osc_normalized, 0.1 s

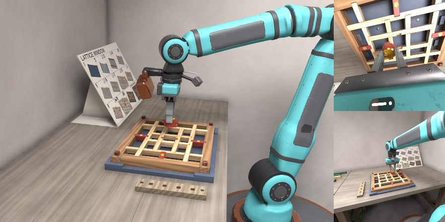R 445 77 898, 0 -1 -100, 7 100 -1, 30. Camera 398 1089 1264, 5 -95 -32, -100 -7 4

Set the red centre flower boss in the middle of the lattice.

[0.001, 0.024, -0.054, 0.000, 0.000, 0.000, 1.00]
